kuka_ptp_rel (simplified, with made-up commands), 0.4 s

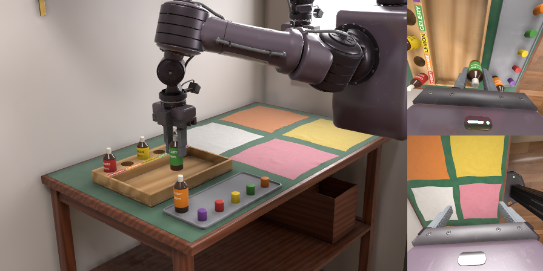R joints 150 41 -133 117 -73 38 -115, 421 -210 262, 0 0 -100, -100 -1 0, 110. L joints 116 51 -121 104 -76 13 50, 477 270 115, -1 0 -100, -100 0 1, 33. Torso joints 683. Base. Camera -446 1172 598, 64 -70 -33, -74 -67 -3

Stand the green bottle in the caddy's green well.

L: PTP_REL {A1 -3.89, A2 -14.78, A3 1.19, A4 -14.89, A5 2.15, A6 4.76, A7 0.61}
L: GRIP(0.0)
